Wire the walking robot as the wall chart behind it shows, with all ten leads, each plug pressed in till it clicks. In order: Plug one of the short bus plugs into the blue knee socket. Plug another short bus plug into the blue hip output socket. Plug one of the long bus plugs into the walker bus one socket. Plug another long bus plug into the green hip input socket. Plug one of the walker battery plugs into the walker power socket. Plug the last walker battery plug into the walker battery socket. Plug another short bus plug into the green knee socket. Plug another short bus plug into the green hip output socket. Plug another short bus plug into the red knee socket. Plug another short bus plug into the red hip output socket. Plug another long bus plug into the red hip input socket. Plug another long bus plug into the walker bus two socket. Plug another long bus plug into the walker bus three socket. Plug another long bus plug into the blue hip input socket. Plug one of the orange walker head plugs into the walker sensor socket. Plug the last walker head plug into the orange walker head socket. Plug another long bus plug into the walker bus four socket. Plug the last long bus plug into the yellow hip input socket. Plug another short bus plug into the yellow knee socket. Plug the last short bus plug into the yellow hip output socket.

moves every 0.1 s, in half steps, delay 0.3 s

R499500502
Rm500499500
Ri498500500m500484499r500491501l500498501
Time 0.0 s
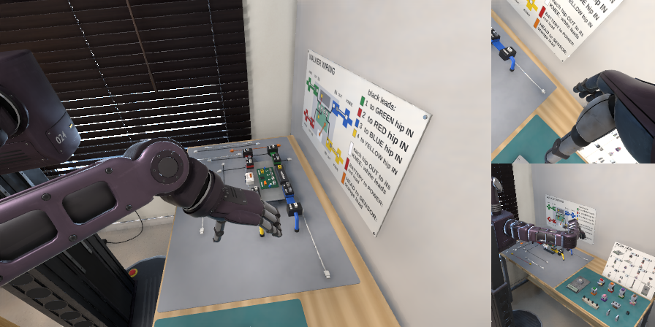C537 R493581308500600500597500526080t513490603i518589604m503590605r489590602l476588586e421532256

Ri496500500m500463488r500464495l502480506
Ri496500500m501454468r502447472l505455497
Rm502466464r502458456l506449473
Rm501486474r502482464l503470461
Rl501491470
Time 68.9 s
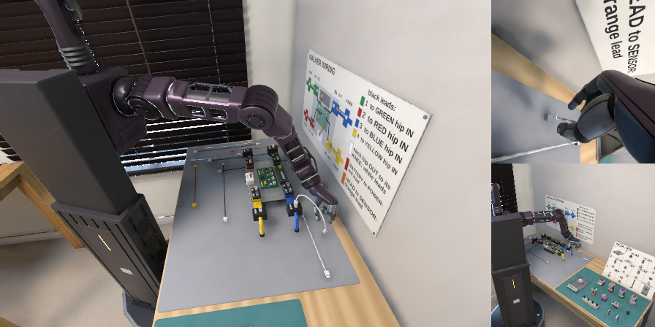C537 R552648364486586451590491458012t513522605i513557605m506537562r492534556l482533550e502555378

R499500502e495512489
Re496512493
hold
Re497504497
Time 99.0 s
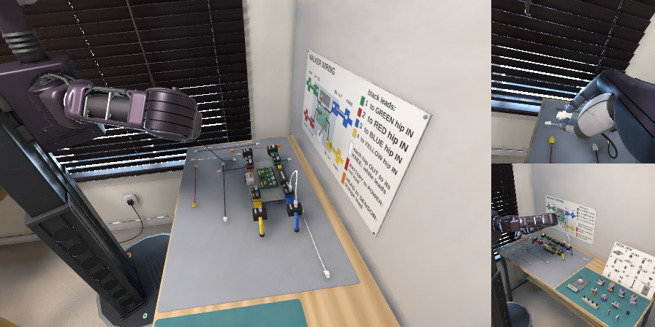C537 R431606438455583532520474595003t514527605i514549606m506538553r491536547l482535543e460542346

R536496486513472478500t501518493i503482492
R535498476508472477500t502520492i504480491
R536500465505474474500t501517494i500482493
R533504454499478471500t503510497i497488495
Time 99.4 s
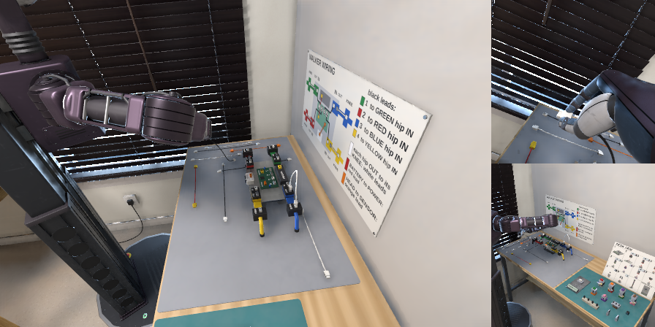C537 R439605437461585535497461592002t515528604i514549605m506538553r491536547l482535543e459544344

R529506447494482469500t504508497i499490496e487486468
R526510450493486467500t504510497i497489495e482492463
R527514455496490464500t503510497i500491497e482500463
R530514467500494463500t501510497i501492497e482504465
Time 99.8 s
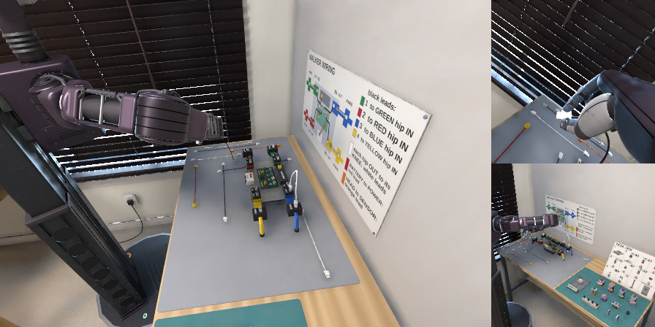C537 R447605429472591531474462588002t513528604i516548606m506538553r491536547l482535543e458542341

R531514477504496462500
R531514485509498462500
R531514492511498462500t500509497
R532514496509498462500
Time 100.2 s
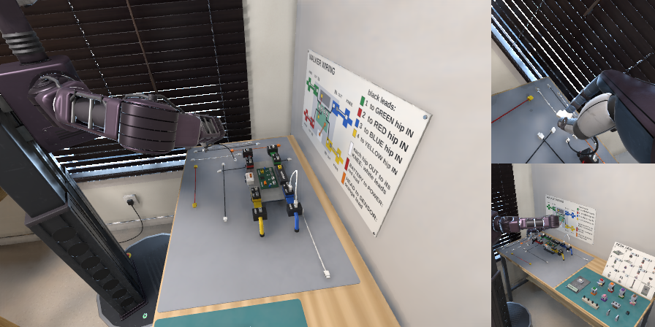C537 R454608421494595529460471587002t516528604i513549605m506538553r491536547l482535543e454541334

R531516500509498462500
R532516502511500462500
R532516504510500460500
R531516506508500461500t499509498i502491497
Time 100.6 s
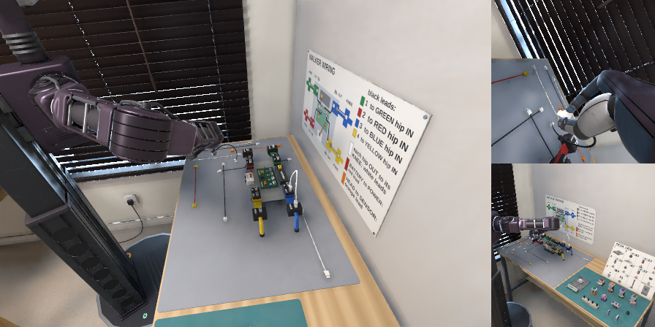C537 R462611419518592535451477584002t515528604i513549605m506538553r491536547l482535543e451543330

R529514509507500463500
R532516510506500461500
R534516512506500461500
R539518512506500461500
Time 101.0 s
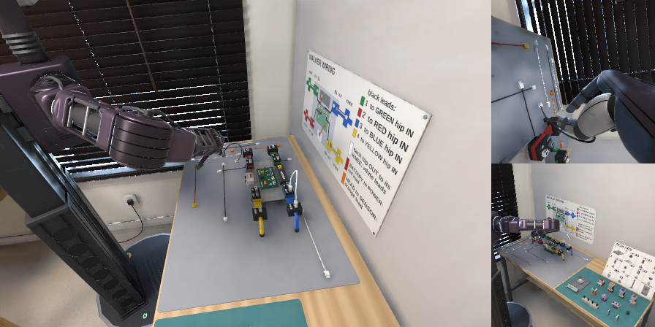C537 R470615420544579542445486583003t514528604i514549605m506538553r491536547l482535543e451546330

R540518512504502462500
R544520511502506462500t501510496i501489496
R551520513500510463500e508528523
R560522515500514469500t501512496i502487496e510530528
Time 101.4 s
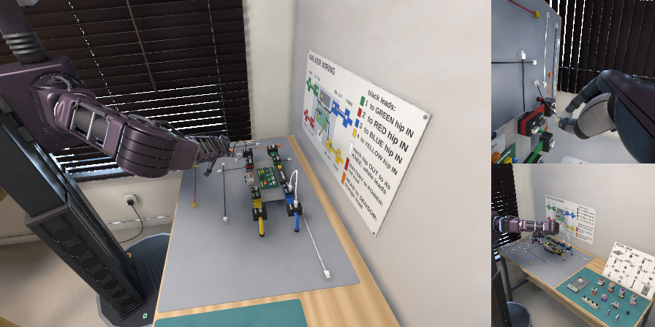C537 R479618422563563545444498583003t514528605i514549605m506538553r491536547l482535543e451552331

R565522512500520477500t501514495i503485494e513526534
R565518512501526489500t501516494i503483493e516518537
R558516507503530503500t502518494i502482492e516510535
R551510505506530513500t503520492i500480490e515502533
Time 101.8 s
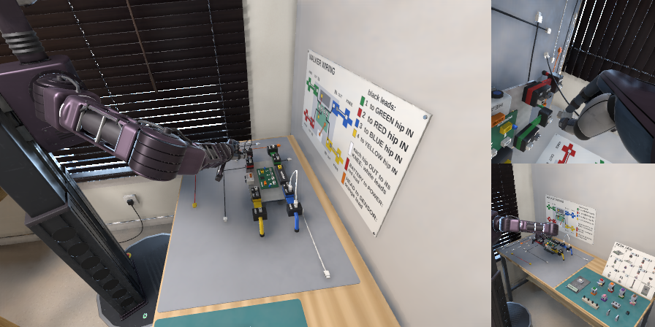C537 R491622425579547538452509587002t514528604i515549606m506538553r491536547l482535543e453558337

R547508504505530517500e515498531
R540512504505528517500t504517494i503484493e512500528
R536514503505526517500t503520492i503482492
R530518502502522516500t503518493i503484493
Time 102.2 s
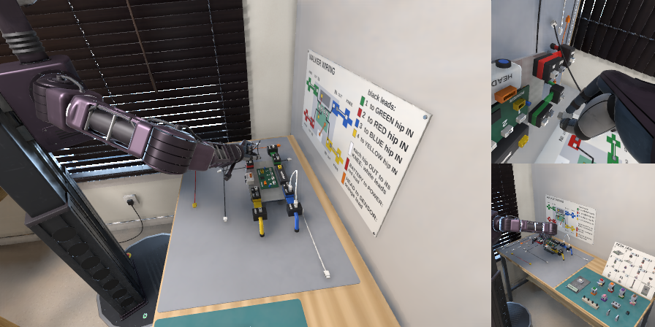C537 R502625425583550525468505595002t513528604i513548605m506538553r491536547l482535543e456559342

R523520502501516512500t502516494i502486494
R515522502502510508500t502509498i499491497r500501499l500500499
R506524500501506504500
R502516499i501491497
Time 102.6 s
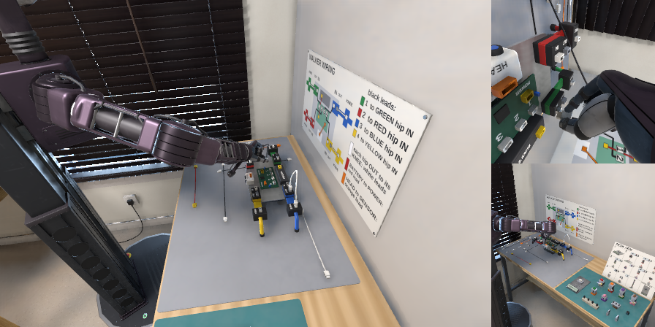C537 R509628425579560513484500599002t513528604i515548605m506538553r491536547l482535543e458559348

R500504500500502500500
hold
hold
hold
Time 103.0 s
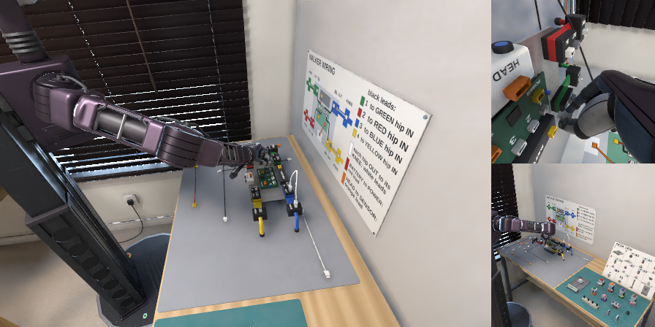C537 R511633425578562510488499599003t514528605i513549606m506538553r491537546l481535542e458562351

hold
hold
hold
hold
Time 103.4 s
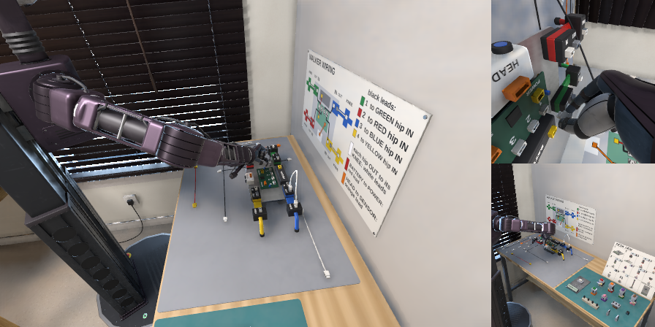C537 R511632425578562510488499599003t514528605i513549606m506538553r491537546l481535542e458562351

hold
hold
hold
hold
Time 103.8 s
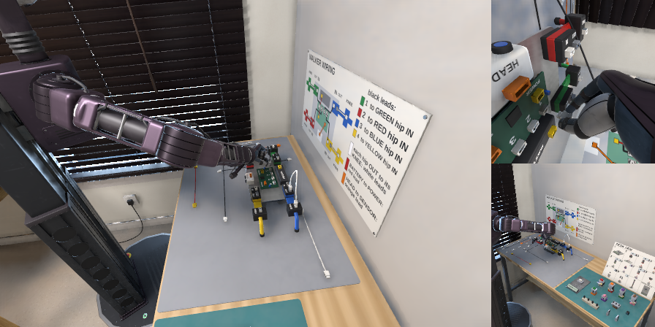C537 R511632425578562510488499599003t514528605i513549606m506538553r491537546l481535542e458562351

hold
hold
hold
hold
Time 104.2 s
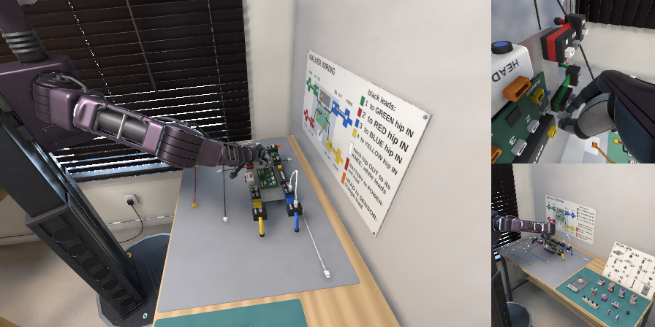C537 R511632425578562510488499599003t514528605i513549606m506538553r491537546l481535542e458562351

hold
hold
hold
R499504502498500499500
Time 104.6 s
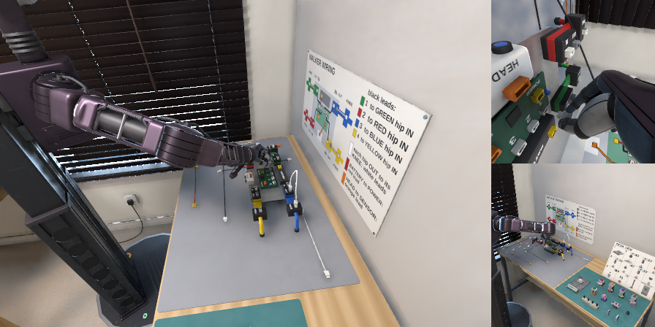C537 R511632425578562510488499599003t514528605i513549606m506538553r491537546l481535542e458562351

R501510504
R502514506496498499500
R501516504496498499500
R499512502t500510497
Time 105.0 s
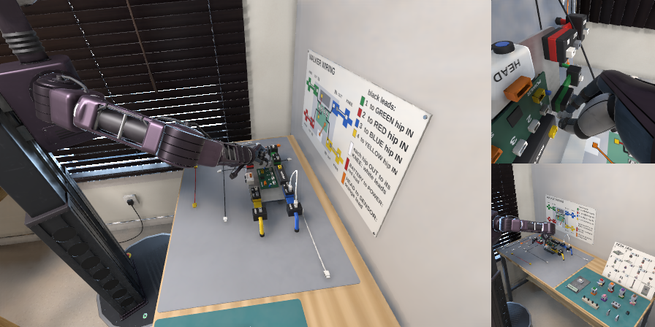C537 R511634426578561509488500599003t514528605i513549606m506538553r491537546l481535542e458563352

R498510501
hold
hold
hold
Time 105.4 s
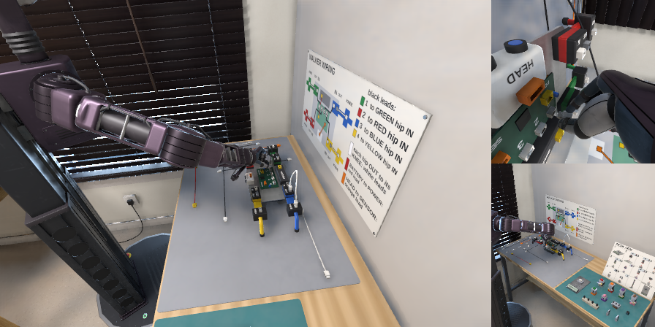C537 R512636426579561509487502599002t514528605i513549606m506538553r491537546l481535542e458565354

R499500502
R499504502
R499506502504504501500
R498508501513506501500
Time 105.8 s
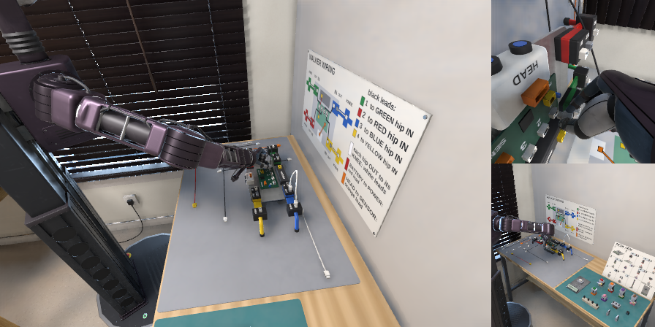C537 R512637426579561509487502599002t513528605i513549606m506538553r491537546l481535542e458565354

R498508501519508501500
R498508499523508502500t502511496i501490496
R499506498517506502500t503513496i502488496l500500501
Rt504515495i502486495
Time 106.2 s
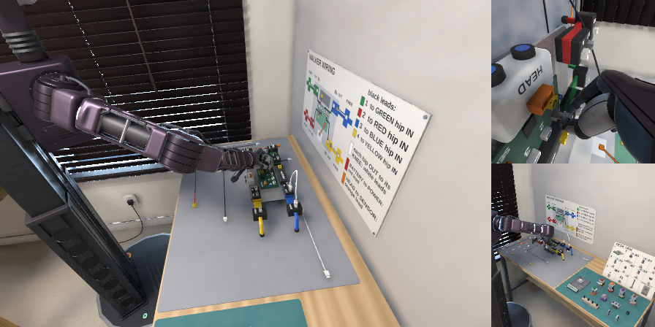C537 R512638426578561511491495599002t512528604i513549606m506538553r491537546l481535542e456570352

Rt505516494i503484494
Rt505518493i503481492
Rt505520492i504480491
Ri501479490
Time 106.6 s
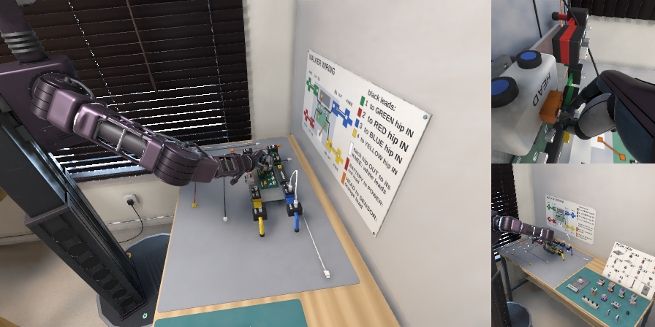C537 R512638426578561513494487599002t511529604i513549606m506538553r491537546l481535543e453574351

Rt506518493i500478490
Ri503479491
hold
hold
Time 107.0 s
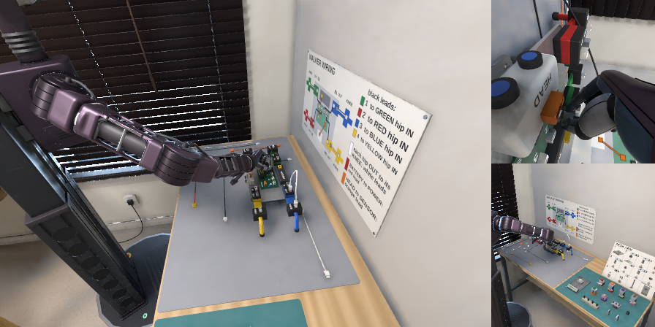C537 R512639426578561513494487599001t511529604i514549606m506538553r491537546l481535543e453574351

R499504502506504500500e496506499
R499506502515506502500
R499510502524510504500
R498512501528510505500
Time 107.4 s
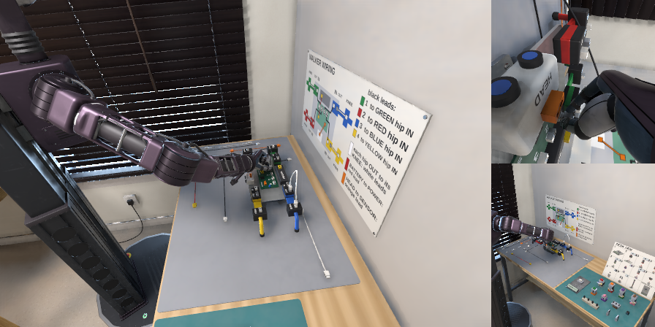C537 R512639426579561513495486599001t512529604i513549606m506538553r491537546l481535543e453574351

R498514501526510503500t508520492i504480491
R499516502519508503500
R499514504513506501500
R499512504
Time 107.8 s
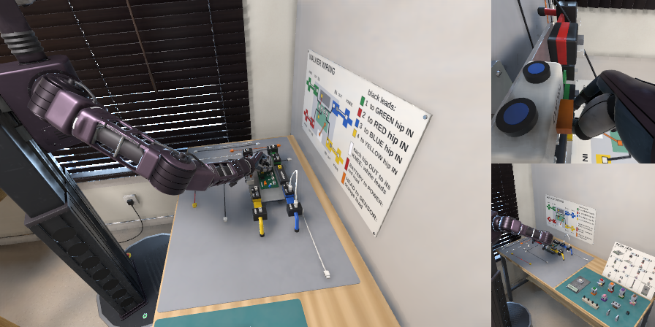C537 R512639426578560518501470595001t511529604i513549606m506538553r491537546l481535543e450579350

R501510504501500502500
hold
hold
R499504504
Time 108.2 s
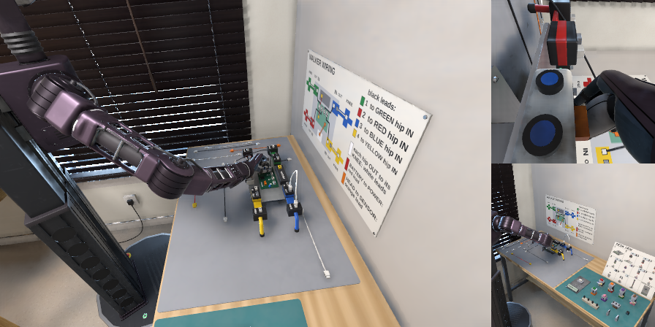C537 R512640426579558520504463593001t510529604i513549606m506538553r491537546l481535543e448583350

R499500504t508515495i503485494
R499498504t503505499i501495499
Rt500499500i500501500
Rt500497500i499503500
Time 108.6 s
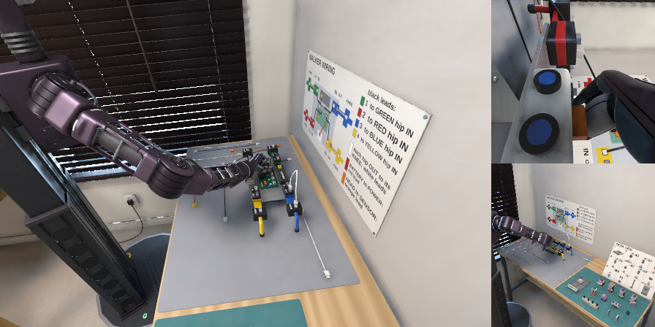C537 R512640426578559520504463593001t510529604i513549606m506538553r491537547l481535543e448582350

Rt500496500i499505500
Ri499504500
Rt500498500
R498498501t501499500i500502500m500500501r500499501l500500501
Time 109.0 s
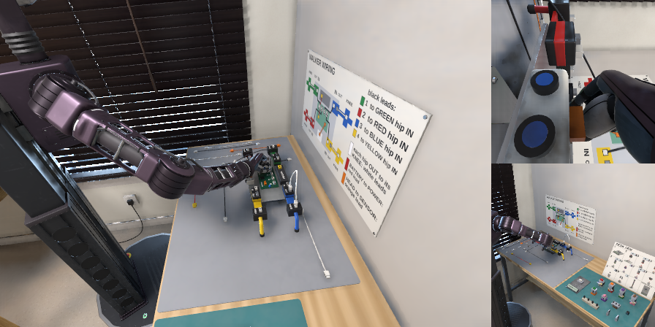C537 R512640426578559520504464593006t510526604i513552606m506538553r491537546l481535543e448582350

hold
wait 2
R494494500
R487488499t500497500i499502499m500499502r500500501l500500501
R473478501501502502500t501497500i500502499m500499504r500498503l501498503
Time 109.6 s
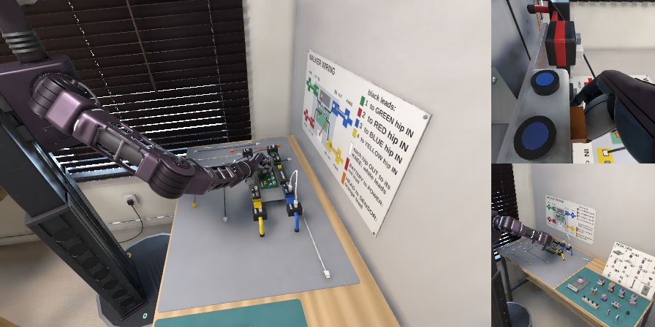C537 R512640426578559520504464593009t511525604i513556606m506538554r491536548l481535544e448582350

R461468508502502508500m500500504r500499505l501499503
R447458525505506517500m500500503l501498503
R439452541507508525500r500500502l501499503
R430456554506512531500t501500500i500499500m500500502r500500502e523466510
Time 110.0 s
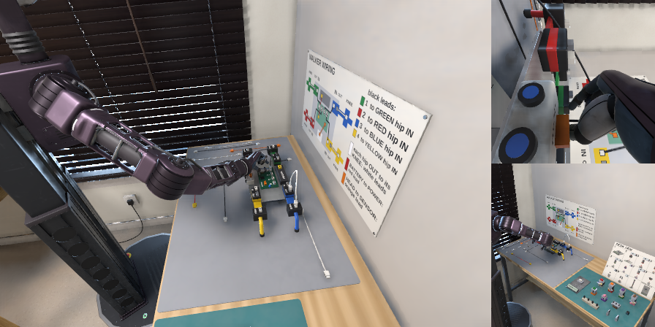C537 R508637426578560519505463593012t511522604i513557605m506537557r491534550l481534546e448581347

R426468563508512537500e526474526
R422488571508512539500m499500502r500500502l500500501e520494542
R422508573508512539500e510514553
R428528573508514537500m500500502e503530564
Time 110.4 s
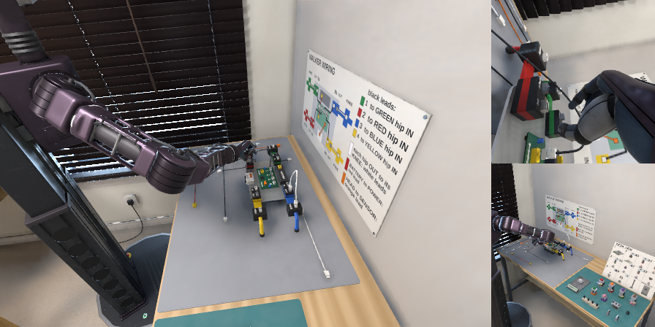C537 R496629434567572518518461590013t512522604i513558605m506537559r491534553l482533549e451575346

R435542573508514539500m500500502
R448554568508512537500
R459560563507512533500
R472560549505510526500
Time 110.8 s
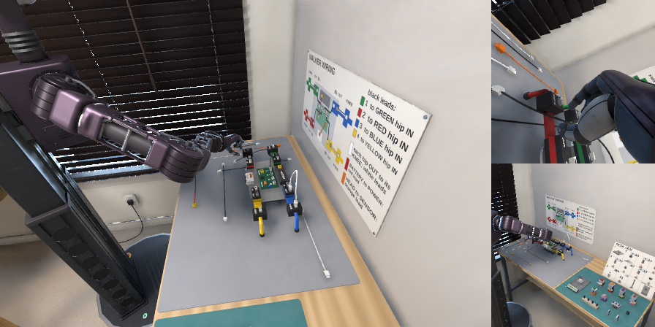C537 R480632449547587517536463586012t512522604i513557605m505536561r491534555l482533550e454576356

R483554536505506517500
R493538520
R498524509501500502500
R499510502
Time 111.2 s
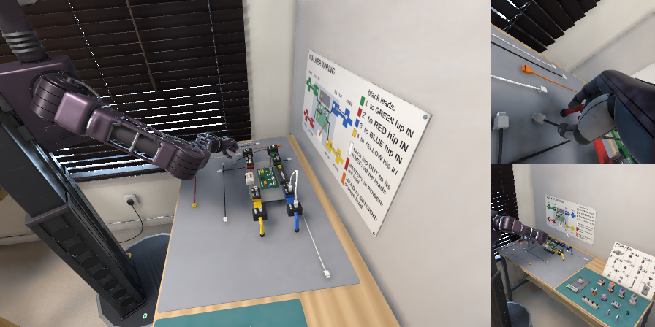C537 R472645461527594518551470581012t512522604i513557605m505536562r491534555l482533550e450586371

R498504501
R498500501
hold
hold
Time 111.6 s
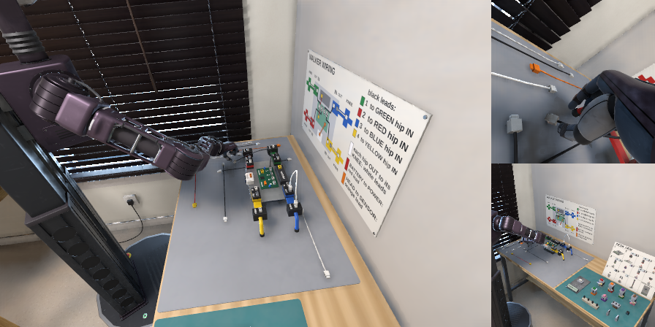C537 R472649462526595519551470581012t512522604i513557605m505536562r491534555l482533550e449588372

R499506502
R501512504499502498500
R502520506e493508514
R504524507501502496500e492510515
R502524508501502498500
R502522506
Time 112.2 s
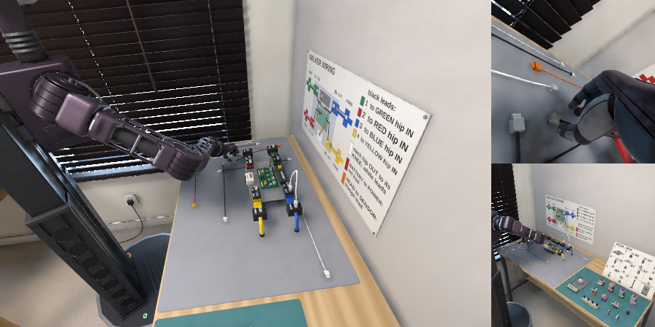C537 R472651462527595518551470580012t512522604i513557605m505536562r491534555l482533550e448589373

R501514504
R501510504
R501506502
hold
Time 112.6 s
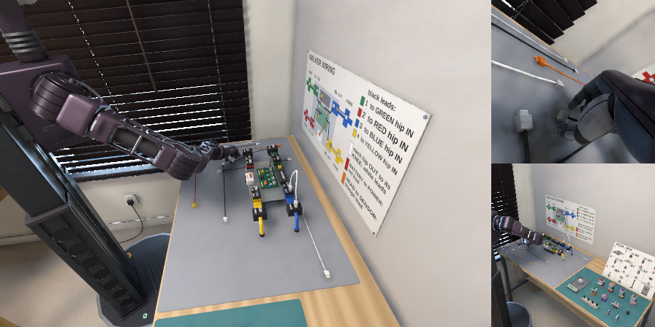C537 R473655464528594519552469579012t512522604i513557605m505536562r491534555l482533550e446591376

Rt500500501
Rt500503501i500496500
hold
R498500501t500505500i500496500
Rt500506500i500496500
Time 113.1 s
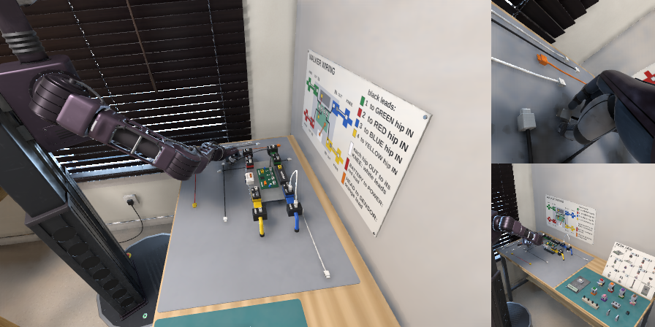C537 R473656464528594519552469579012t512522604i513557605m505536562r491534555l482533550e445592377

Rt500505500i500496500
Rt500505500i500495500
Rt501504499i501496499
Rt502511496i502489496m500500498r500500499l501500499
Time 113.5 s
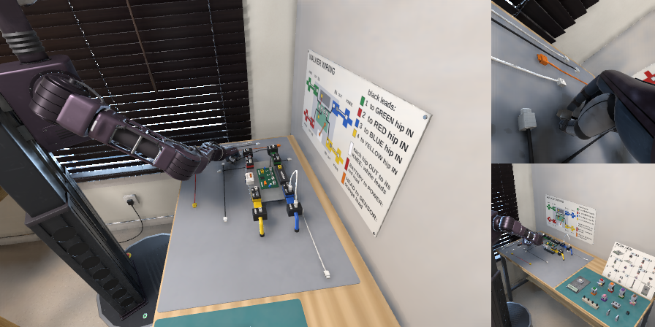C537 R473657464528594519552469579004t512527605i513552605m505536562r491534555l482533550e445592377

Rt502519492i503482492m500500497r500500498l501500498
Rt502521491i503481491
Ri504481492m500500497r500500498l501500498
Rr500500498l501500498
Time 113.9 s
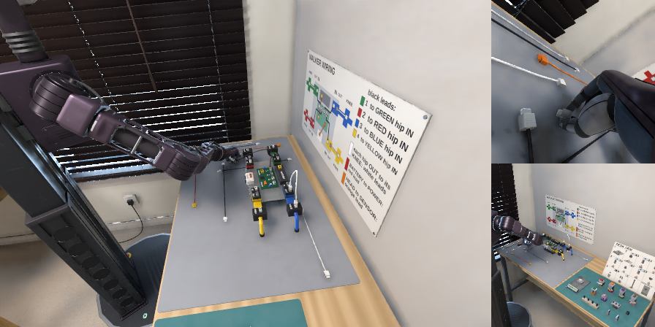C537 R473656464528594519552469579001t513529605i513550605m505537561r491534554l482533549e445592377

Ri501480491m500500497r500500498
Rt505519492r500500498l500500498
hold
Rm500500498r500500498l500500498
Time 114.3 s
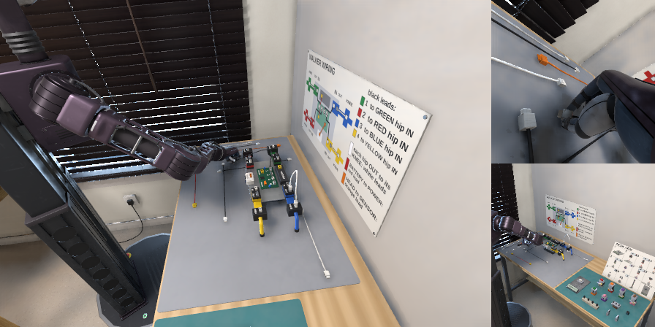C537 R473656464528594519552469579000t511530604i513550605m505537558r492534552l483533547e445592377

R498490501
R499474502498498499500m500500498r500501498l500501499
R499458504495498495500
R500446506492496494500
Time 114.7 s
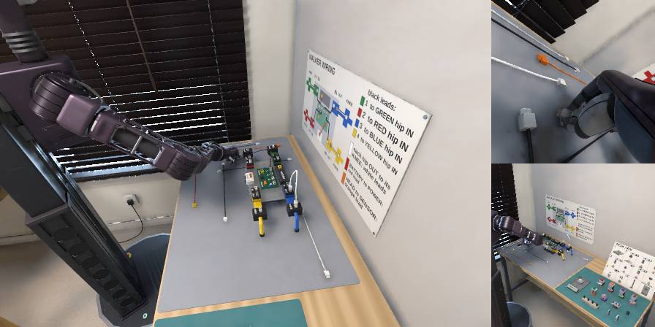C537 R473656464528594519552469579001t513530604i513550605m505537555r492534549l482533544e446592377

R500436508489492489500t502519492m500501498r500501499l500501499
R503430510483490484500
R512428505480488480500e533448508
R529436494482486478500e532446498
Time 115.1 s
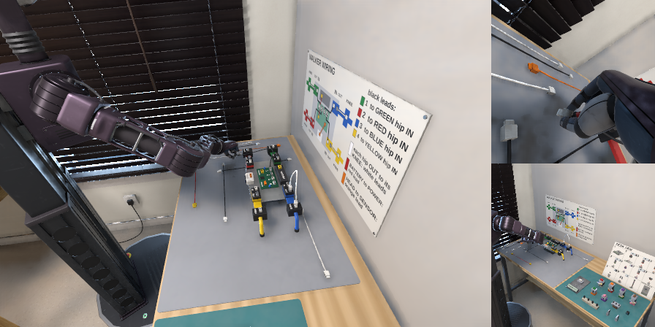C537 R474648465531594516549470582001t513530604i513550605m505537554r492535548l482534544e448588376

R548448479486486477500e528452482
R563460464490486478500e522458467
R571472456492486479500
R578478450493486481500
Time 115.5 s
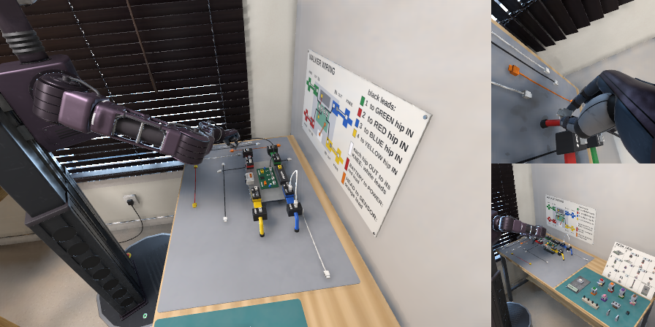C537 R480633463545589507536475590001t513530604i513550605m505538552r492536548l482535543e456576375

R576484451491486484500
R576486451491484482500
R571486454489484482500
R563488456489486482500
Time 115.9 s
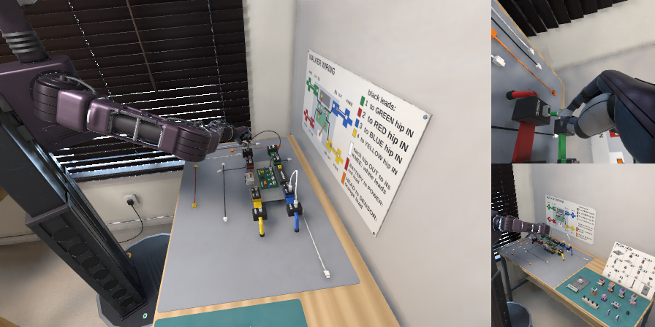C537 R494629455555583507525475594001t513530604i513550605m505538552r492536548l482535543e458571369

R556490462487488483500
R549490466487488483500
R540492473485488483500
R534496474487490483500
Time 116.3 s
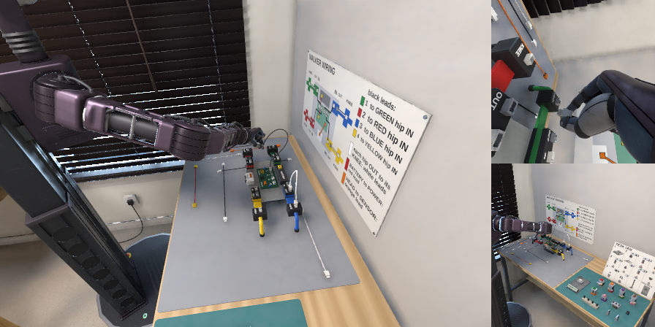C537 R508626446564577508512480597001t513530604i513550605m505538552r492536548l482535543e460566363

R531506477488490485500
R524512481491492488500t501519492l500501500
R517518487493494489500
R509522494
